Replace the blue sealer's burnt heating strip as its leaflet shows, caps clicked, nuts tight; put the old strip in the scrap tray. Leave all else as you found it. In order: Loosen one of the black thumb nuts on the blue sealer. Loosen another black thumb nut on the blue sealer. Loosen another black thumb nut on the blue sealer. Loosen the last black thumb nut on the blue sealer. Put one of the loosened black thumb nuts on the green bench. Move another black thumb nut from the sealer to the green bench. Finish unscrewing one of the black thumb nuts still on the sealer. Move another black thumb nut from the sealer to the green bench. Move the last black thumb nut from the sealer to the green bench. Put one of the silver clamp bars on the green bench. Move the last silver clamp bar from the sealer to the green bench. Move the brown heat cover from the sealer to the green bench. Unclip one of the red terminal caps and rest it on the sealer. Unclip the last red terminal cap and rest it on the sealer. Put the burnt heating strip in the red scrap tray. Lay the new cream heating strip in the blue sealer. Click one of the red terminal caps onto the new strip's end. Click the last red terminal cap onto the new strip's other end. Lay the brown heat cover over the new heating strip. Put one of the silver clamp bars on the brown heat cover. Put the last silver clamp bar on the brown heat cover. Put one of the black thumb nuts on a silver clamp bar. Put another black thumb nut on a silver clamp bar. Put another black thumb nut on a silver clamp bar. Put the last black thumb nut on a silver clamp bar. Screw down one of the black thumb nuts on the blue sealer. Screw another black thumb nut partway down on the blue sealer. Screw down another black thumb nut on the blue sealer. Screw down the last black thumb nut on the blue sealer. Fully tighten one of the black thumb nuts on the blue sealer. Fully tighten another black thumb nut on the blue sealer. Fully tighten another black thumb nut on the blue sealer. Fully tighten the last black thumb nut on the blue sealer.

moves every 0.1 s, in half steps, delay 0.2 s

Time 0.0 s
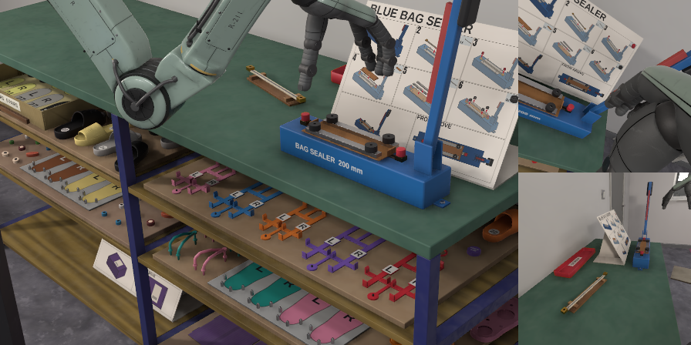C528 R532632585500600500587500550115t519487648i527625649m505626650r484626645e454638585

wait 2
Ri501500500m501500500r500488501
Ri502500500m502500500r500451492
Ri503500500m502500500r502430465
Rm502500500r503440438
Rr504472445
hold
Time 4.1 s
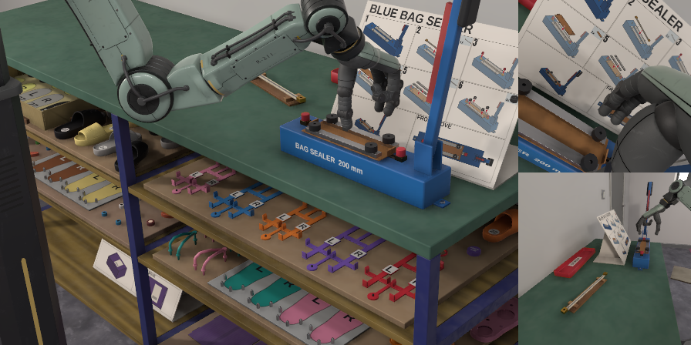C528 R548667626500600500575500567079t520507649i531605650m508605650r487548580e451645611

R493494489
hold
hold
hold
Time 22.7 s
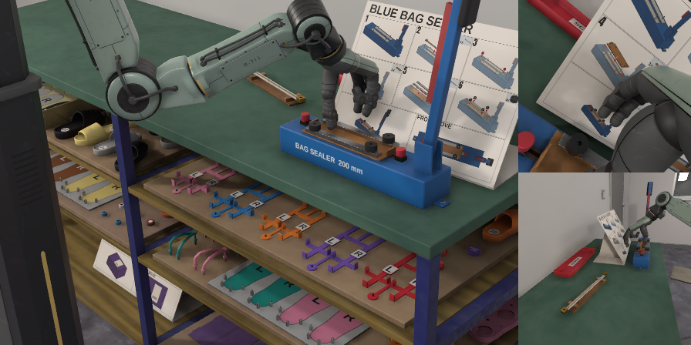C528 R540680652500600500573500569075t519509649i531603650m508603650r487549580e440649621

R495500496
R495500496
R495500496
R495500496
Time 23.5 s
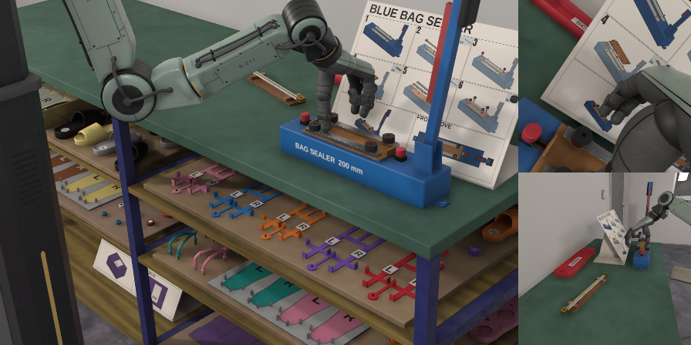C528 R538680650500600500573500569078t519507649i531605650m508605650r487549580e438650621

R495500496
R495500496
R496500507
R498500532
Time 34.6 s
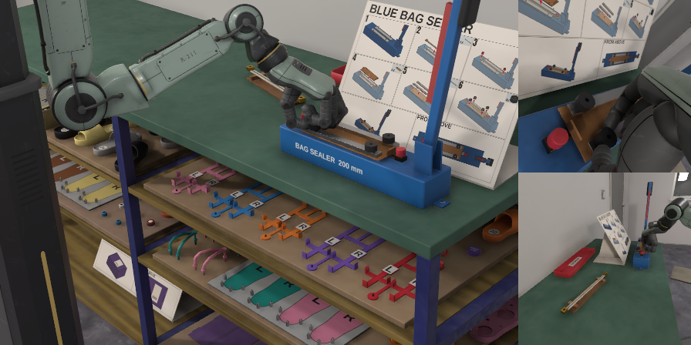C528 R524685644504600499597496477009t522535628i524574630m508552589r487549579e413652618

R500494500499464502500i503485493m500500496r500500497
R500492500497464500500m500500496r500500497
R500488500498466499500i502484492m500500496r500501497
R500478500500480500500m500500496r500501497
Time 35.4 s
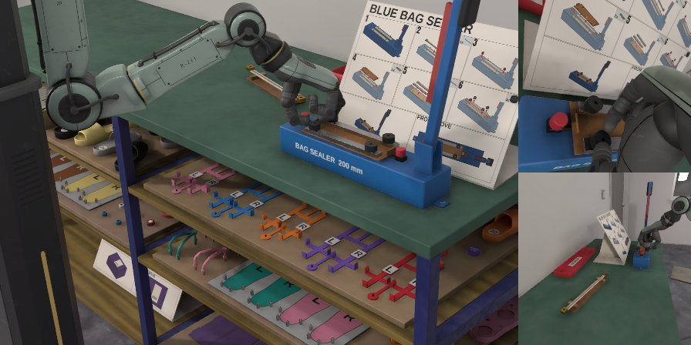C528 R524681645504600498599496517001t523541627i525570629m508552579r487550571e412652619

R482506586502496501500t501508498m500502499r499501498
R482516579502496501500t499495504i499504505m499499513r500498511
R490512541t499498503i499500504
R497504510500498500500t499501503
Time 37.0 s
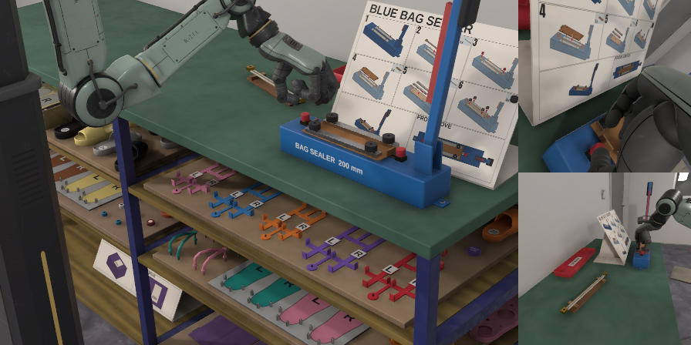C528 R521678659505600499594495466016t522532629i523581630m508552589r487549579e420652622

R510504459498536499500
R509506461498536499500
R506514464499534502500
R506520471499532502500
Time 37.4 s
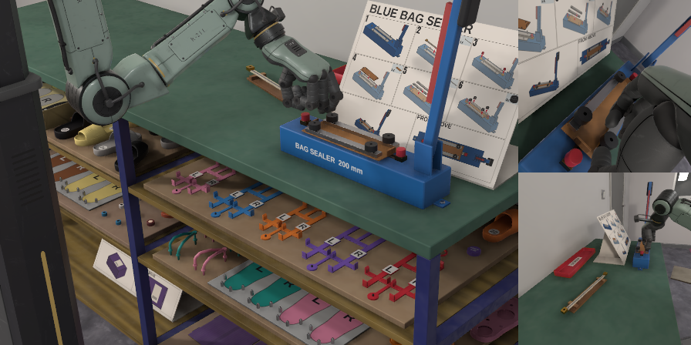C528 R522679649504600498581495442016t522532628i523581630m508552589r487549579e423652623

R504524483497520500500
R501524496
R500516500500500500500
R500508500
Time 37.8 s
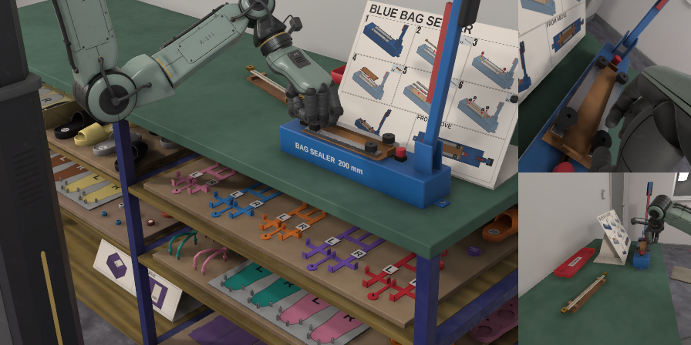C528 R523683644503600496569495427016t522532628i523581630m508552589r487549579e426652625

hold
hold
hold
R500502500t500503500i500497500
Rt500505500i500495500
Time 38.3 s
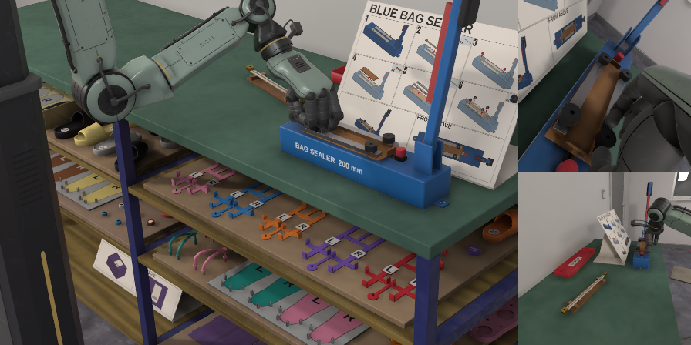C528 R523685644503600497569495428016t522532628i523581630m508552589r487549579e425652624

hold
Rt500501500i500495500
Rt500497500i500495500
Ri500495500
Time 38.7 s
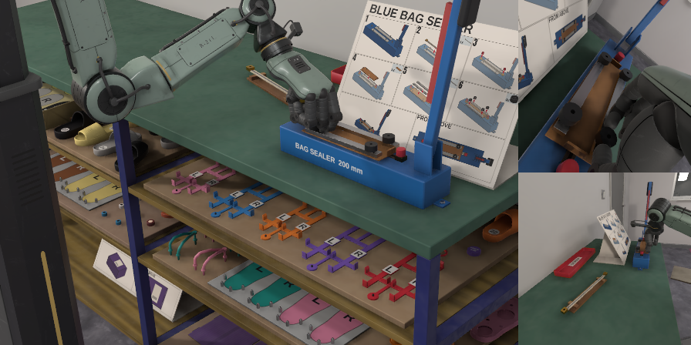C528 R523685644503600497569495428010t522535629i523577631m508552589r487549579e425652624

Rt501502499i501497498
R500502500500498500500t501509497i501492496m500500497r500500497
R499498502500486500500t502515494i503488493m501500496r500500496
R499496502499468502500t501515494i502487493
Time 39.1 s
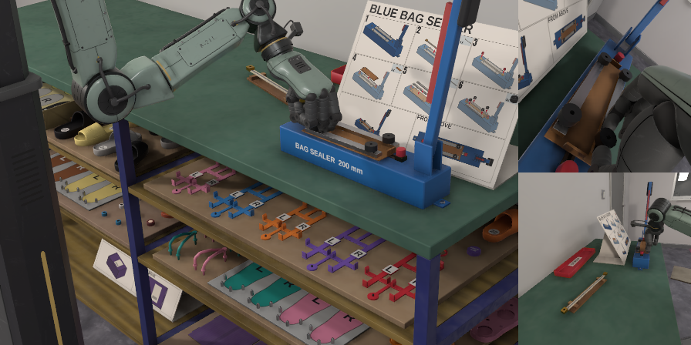C528 R523685644503600497569495428011t522533629i524574631m508552589r487549579e425652624

R500496500499448502500t501515494i503485493m500500496r500500497
R500496500499434502500m500500496r500500497
R497496500499434502500m500500496r500500497
R497498500499436502500i502484492m500500496r500501497
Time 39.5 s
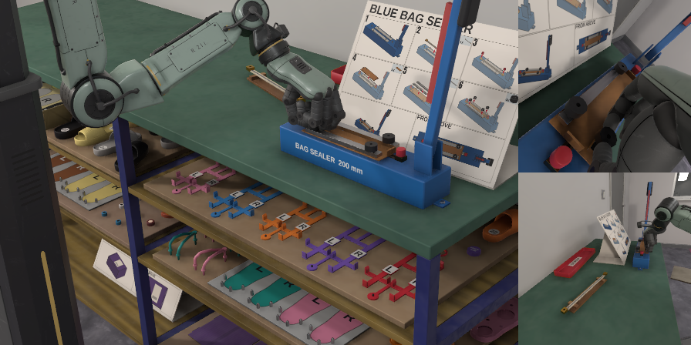C528 R524685644502600497584496446007t522537628i524573630m508552585r487549575e420652621

R497496500500446500500m500500496r500501497
R497496500500458500500
R497494500500462500500m500501497r500501497
R496492499500464500500
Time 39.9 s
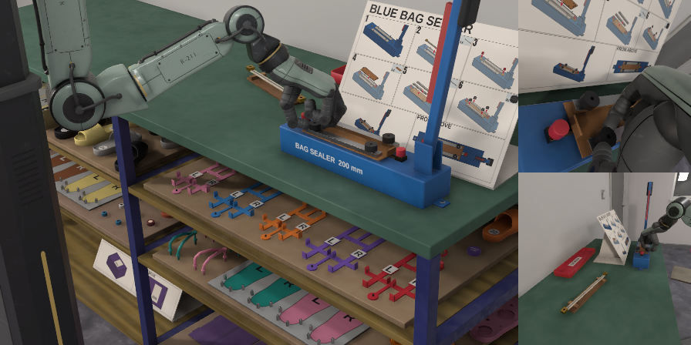C528 R524685644503600497600497494007t523537629i524574631m508552579r487550571e413652618

R496492499500474500500
Rm500501499r500501499
hold
hold
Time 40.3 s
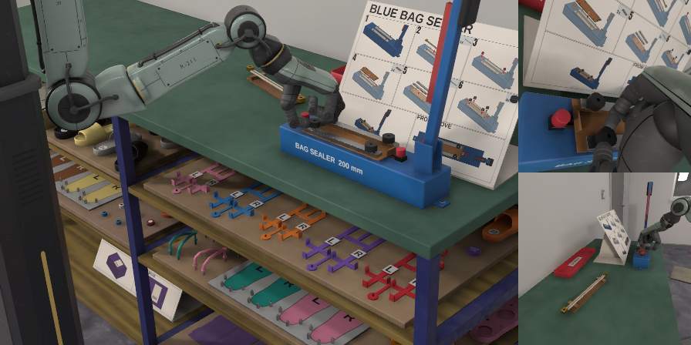C528 R524684644504600497599497516007t522537628i524574631m508553576r487550568e412652619

hold
hold
hold
R500504500499500502500
hold
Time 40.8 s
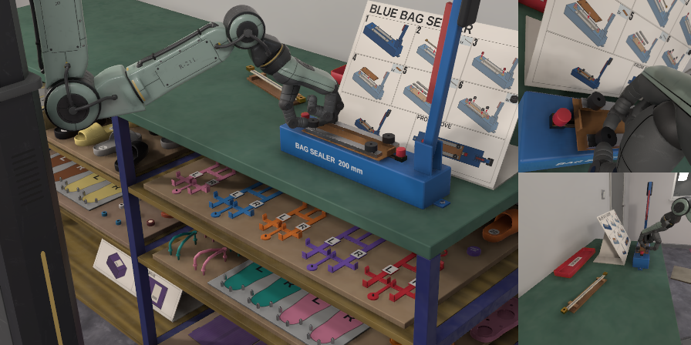C528 R523684644504600497599497516008t522537628i524573631m508554576r487551568e412652619

hold
R500492500
R500480503
R496470520501498498500
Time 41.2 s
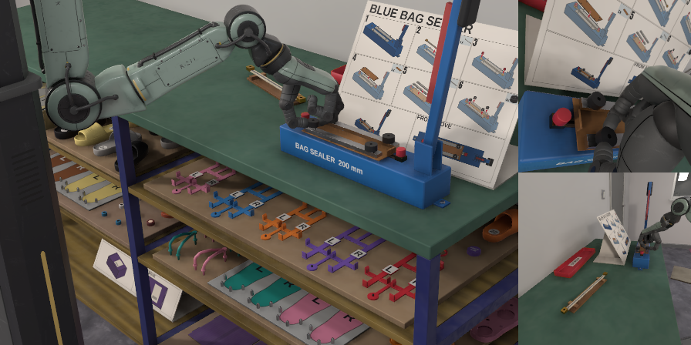C528 R523684644503600497599497516008t522537628i524573631m508554576r487551568e412652619

R490470544501496498500
R484486567503496500500
R481504583503494500500
R481518590502494501500
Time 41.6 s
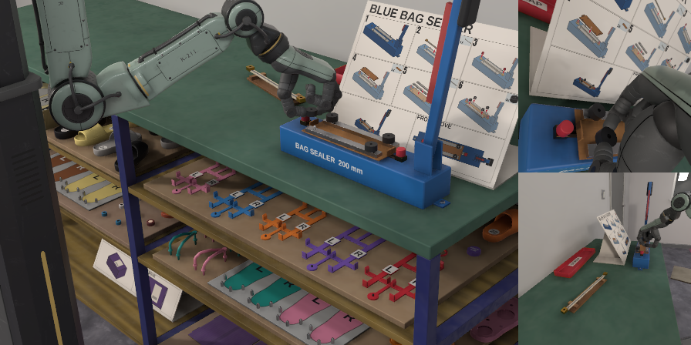C528 R522678649504600497598497518008t522537628i524573631m508554576r487551568e414652619

R481526590503494500500
R482534586503494500500
R481540583503494500500
R482550576504494498500
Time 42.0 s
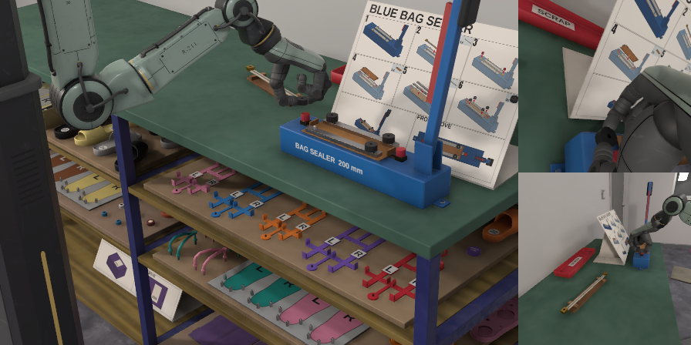C528 R518682668504600498598496522008t522537628i524573631m508554576r487551568e416652619

R485560565506496499500
R489564545504496501500
R494560526
R498544512
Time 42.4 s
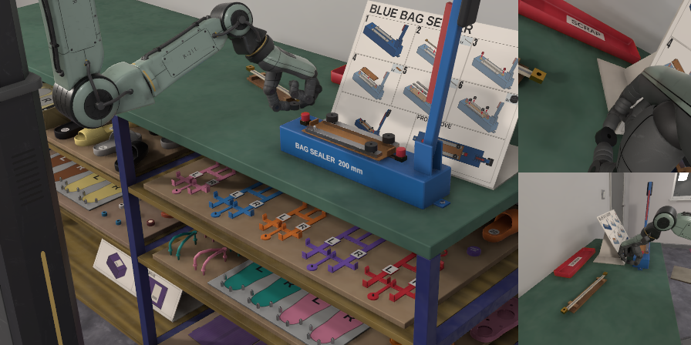C528 R515691684505600500597496525008t522537628i524573631m508554576r487551568e418652620

R499526502
R498514499
R501508498
hold
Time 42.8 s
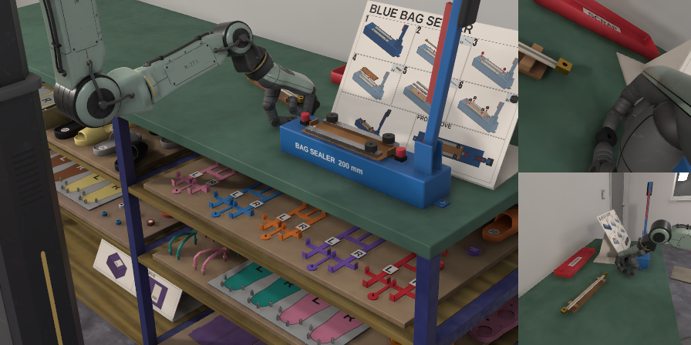C528 R514703689504600501596496526008t522537628i524573631m508554576r487551568e418652621

hold
Rt501511496i502488494
R500504500t501504499i501496498
Rt500499500i500500501
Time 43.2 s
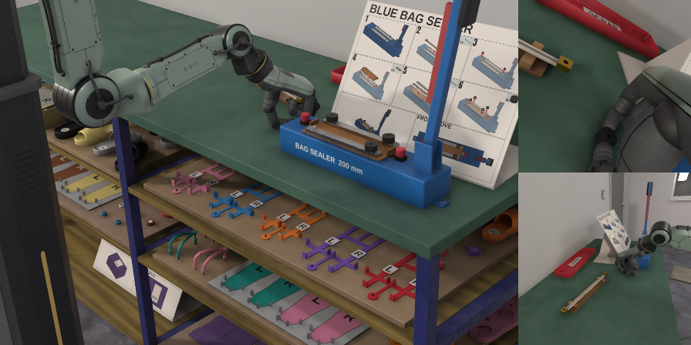C528 R514703689504600502596495526008t522537628i524573631m508554576r487551568e418652621

Ri500501500
Rt500499500
Rt500499500i500501500
Rt500497500i499503500
R501500498t500492500i498509500m500499504r500499503
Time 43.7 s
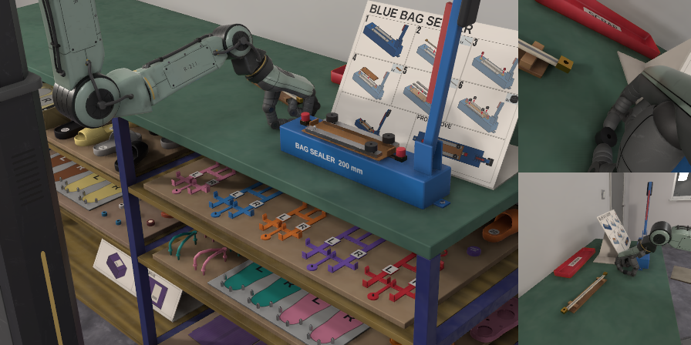C528 R514703689504600502596495526010t522535628i524575630m508554576r487551568e418652621

R500490497t500492501i498509500m500499507r500499506
R500476497t500495501i499506500m500500507r500499506
R502452494t500501501i500499500m500500507r500499506
R507432488500504500500t500503500m500500506r500499505
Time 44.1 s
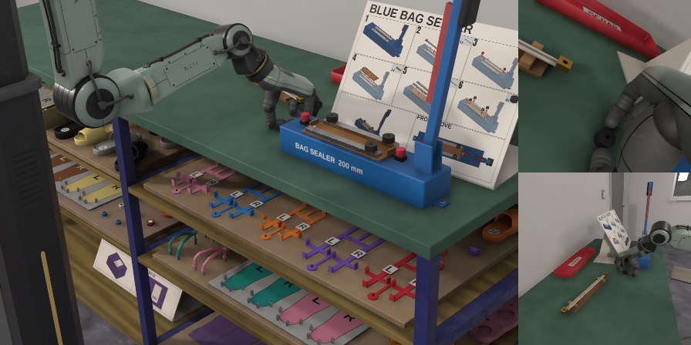C528 R514703689504600501596496526020t522529628i523582630m508553579r487550571e418652620

R519422467500508500500t500504500m500499505r500499505
R531422446500510500500m500500503r500499503
R542440426500510500500m500500502
R550460414499512502500
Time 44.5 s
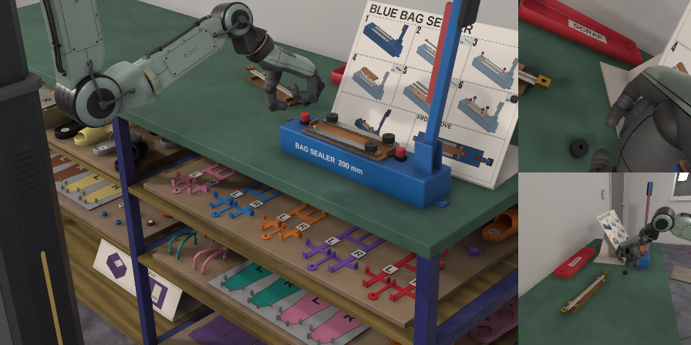C528 R516689685505600502597495523018t522530629i523582630m508553588r487549578e419652621

R552478408497514500500
R552494408498514499500
R544510420498514499500
R535522438498514499500
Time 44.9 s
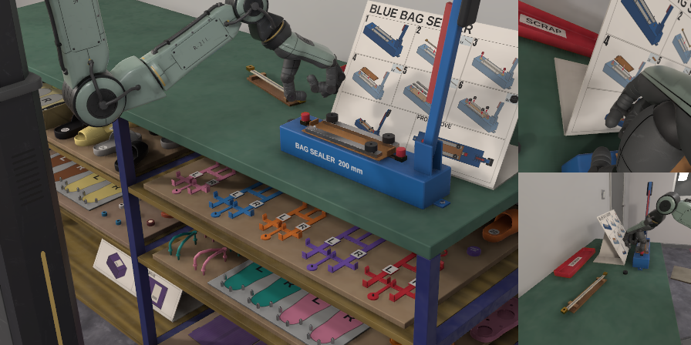C528 R526679667504600501599496515016t522532629i523582630m508553589r487548579e421652622

R518528465
R506526489
R500518500
R499508502
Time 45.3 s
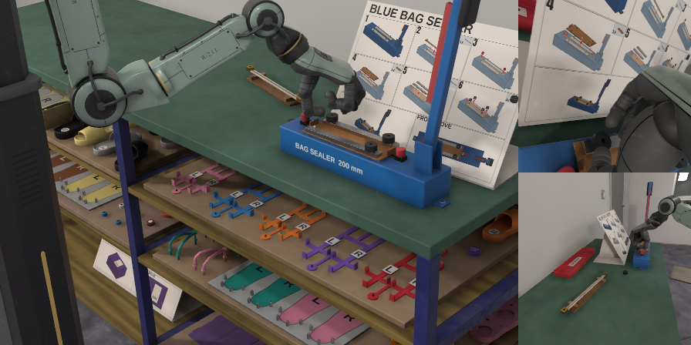C528 R533683653505600501600495506016t522532629i523582630m508553589r487548579e422652621

hold
hold
hold
hold
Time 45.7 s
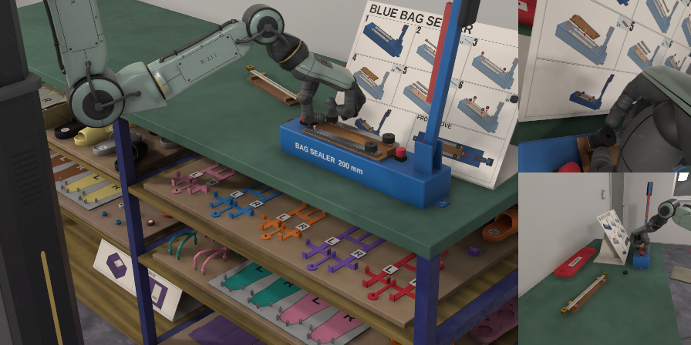C528 R533685653505600500600495506016t522532629i523582630m508553589r487548579e422652621

hold
R500498500
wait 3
Rt500502500i500497500
R500502500t501504500i501495500
Ri501495500
Rt500503500i500495500
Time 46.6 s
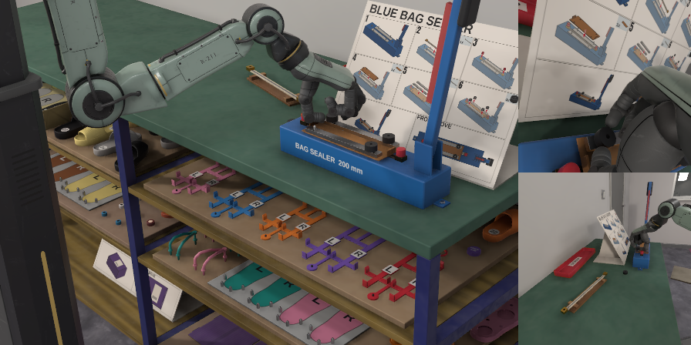C528 R533685653505600500600495506016t522532629i523581630m508553589r487548579e422652621

Rt500497500i500495500
Ri500498500
Rt501504498i501495498m500500499r500500499
R500500500499498502500t501512496i502490495m500499496r500500497
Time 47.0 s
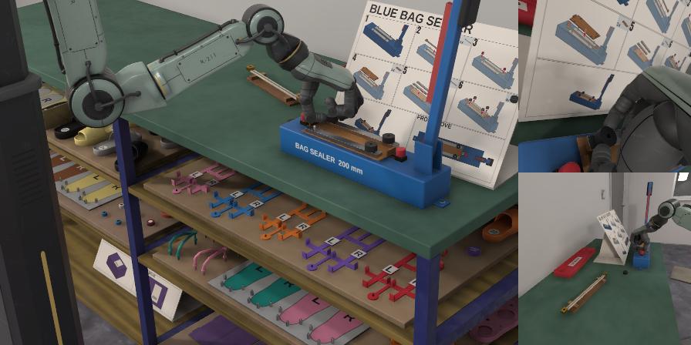C528 R533685653505600500600495506010t522535629i524575631m508553589r487548579e421652621

R500498503499486502500t502516493i503486492r500500496
R502496504498470499500t501514494m500500496
R503496503498456499500t502515494i503485492m500500496r500500497
R502498501498446499500m500500496r500500497
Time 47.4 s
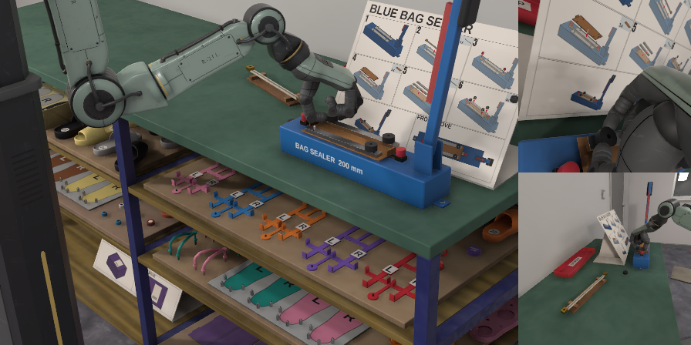C528 R533685653504600500599496511007t522536628i524573630m508552586r487548577e422652621

R502498501497442500500m500500496r500500497
R502500501497440500500m500500496r500501497
R500500500497438500500m500500496r500501497
R500500500497436500500
